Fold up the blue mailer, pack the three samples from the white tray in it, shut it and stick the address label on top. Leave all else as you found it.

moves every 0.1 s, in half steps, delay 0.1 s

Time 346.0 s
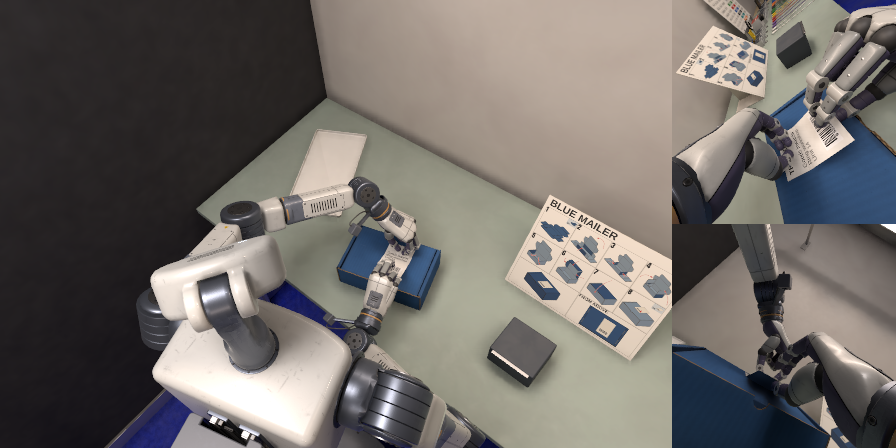C554 R499810429539542582518409538022t515526625i524563626m506562625r490541559l478541553e528795318 L509816449501600500410501543005t517461621i522441623m506439622r490460560l479460554e415751431

R495500489r500500504 Lt499511503i501492502m500494502r499498500l500499500
R494500487t500501499r500500502l500500502 Li501492502r500499502l500500502
R493500485t500503500r500500502 Lt498509502m500496502r500500503
R490500485t499504500r500500502 Ll501501502
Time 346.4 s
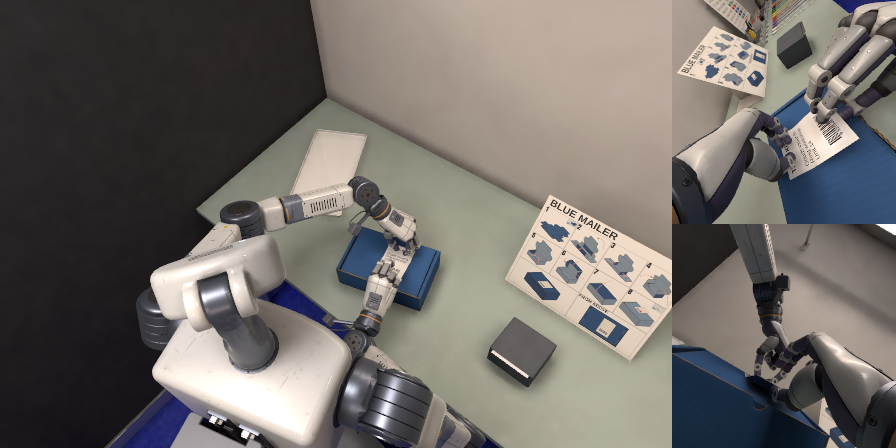C554 R499809428539541582518409537028t515521624i524564625m506564625r490540564l479539557e528795317 L509816449501600500410501543015t518466622i523436624m506435624r490459560l478459555e415751432

Rt499504500l500500502 Lm500497501r500500502l501501502
Rt499504499 Lr500500502
R497498495t500504499 Lt498506501r500500502l500500502
Rt500504500 Ll500500501
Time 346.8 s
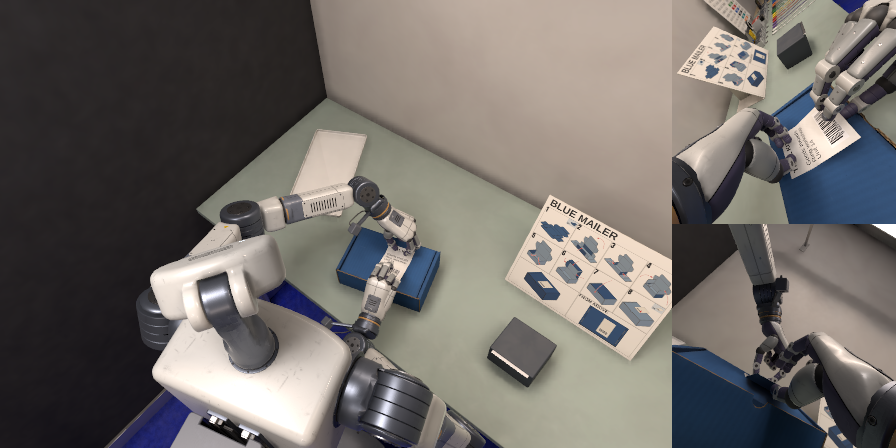C554 R497809426539541582518409537024t515525624i524564625m506564625r490541566l478539559e528796315 L509816449501600500410501543018t517468622i523435624m506434624r490459563l479460557e415751432

Rt500503501 Lt498507502r500500501
Lm501497501
Ll500500501
R501502502t501501500 Lr500500501
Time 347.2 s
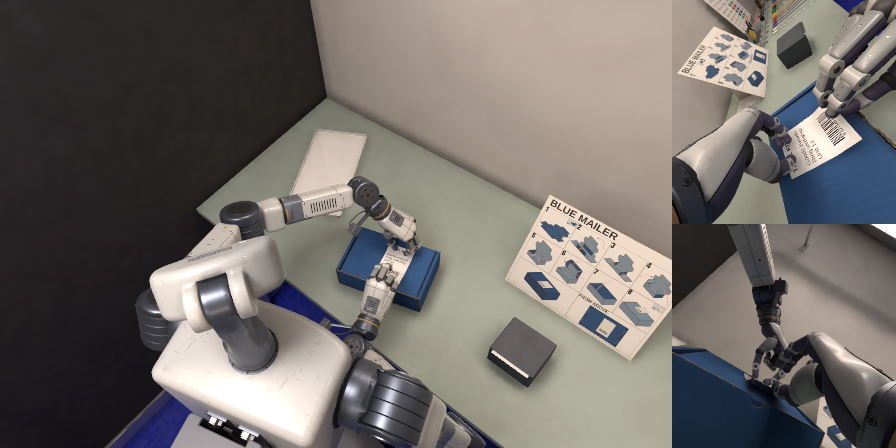C554 R497809426539542582518409538021t515529624i524564625m506564625r490541566l478539559e528796315 L509816449501600500410501543019t517468623i523435624m506434624r490459564l479460558e415751432

R500502500
R499502498
R498502497
R497502495
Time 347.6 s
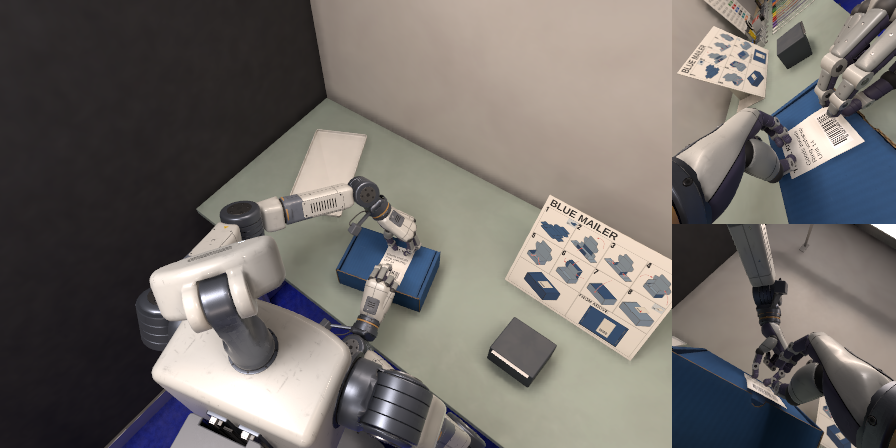C554 R497809425539542582518409538020t515529624i524564625m506564625r490541566l478539559e528796315 L509816449501600500410501543019t517468623i523435624m506433624r490459565l478460559e415751432

R497502495
R498502494
R498502494
R498502497
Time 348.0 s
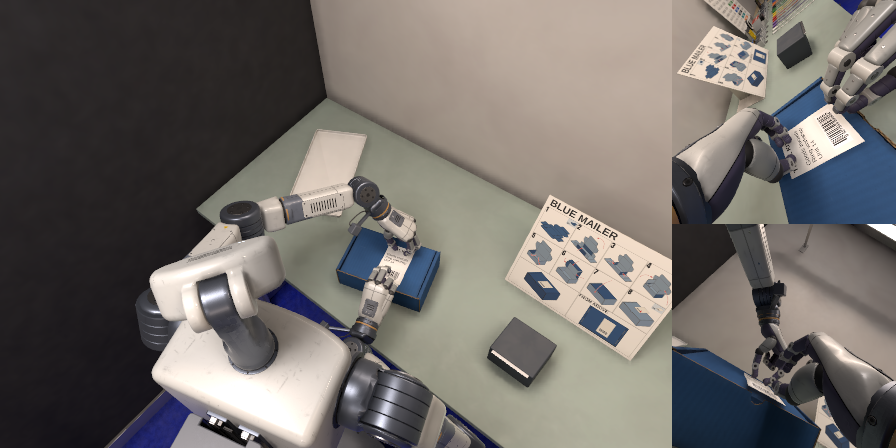C554 R496809423539542582518409538020t515529624i524564625m506564625r490541566l478539559e528796313 L509816449501600500410501543019t517468623i523435624m506433624r490459565l478460559e415751432

hold
hold
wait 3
R503504505
hold
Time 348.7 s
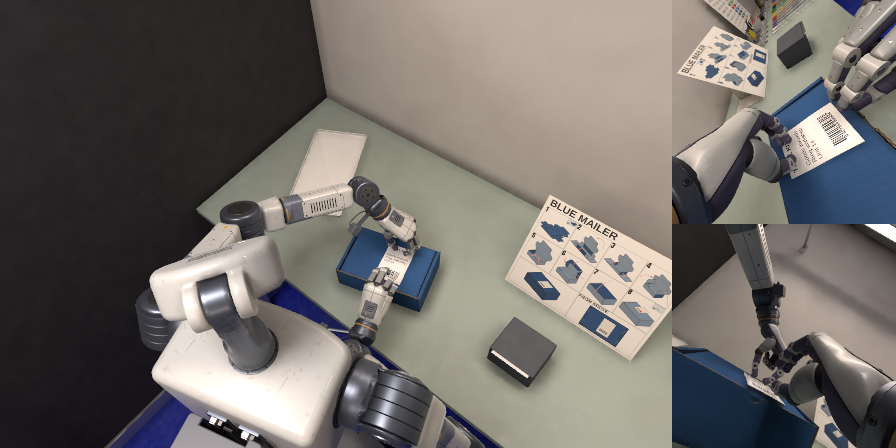C554 R496809423539542582518409538020t515529624i524564625m506564625r490541566l478539559e528796313 L509816449501600500410501543019t517468623i523435624m506433624r490459565l478460559e415751432

R503504505
hold
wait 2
R500498478t500493500i500507500m500507500 L490502492i500496501
R507492455 L487486480t498508501i500494501m500496501
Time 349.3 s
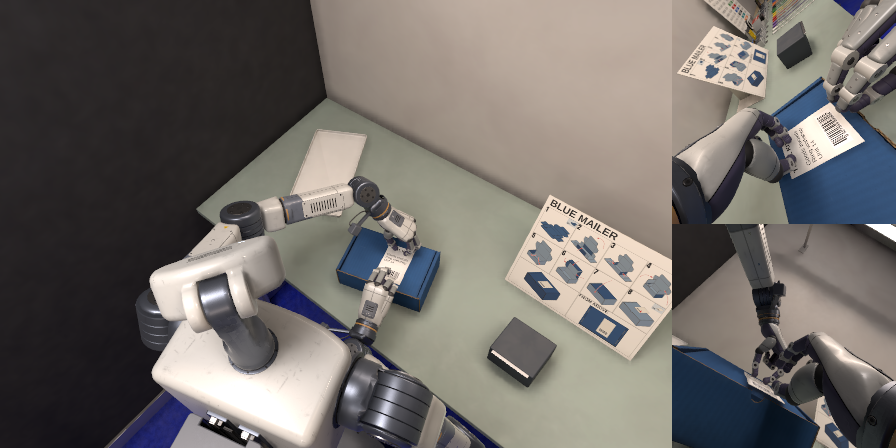C554 R496809423539542582518409538020t515529624i524564625m506564625r490541566l478539559e528796313 L509816449501600500410501543019t517468623i523435624m506433624r490459565l478460559e415751432

R534484442e547480451 L482482464t499509501i501494501m500496501r500500501l501501501e461488513
R565474446e568468451 L481482455m500496500
R588472448e579456449 L480498458i500498500m500498500
R590472451e577450445 L487512468
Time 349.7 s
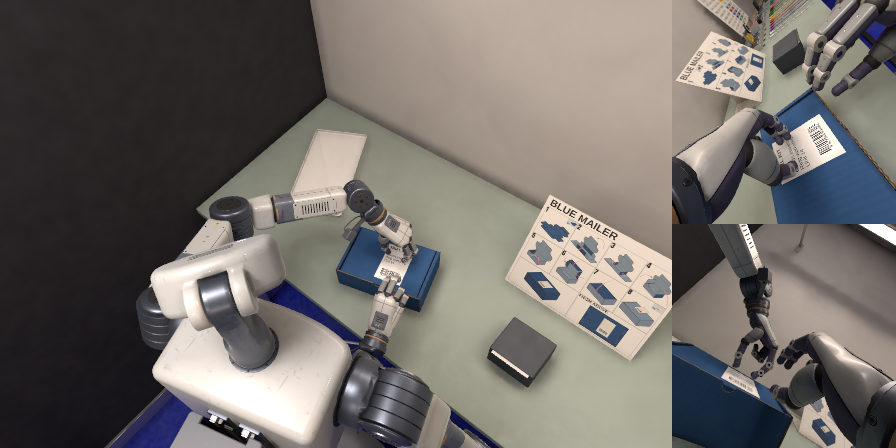C554 R506805411539542582518409538034t515523624i524571625m506571625r490541566l478539559e539790302 L505813441500600501410500543035t515478624i524428625m507428625r490459566l479461560e407749434

R591472453e574444449 L492522484
R583474455 L497524495
R555482471
hold
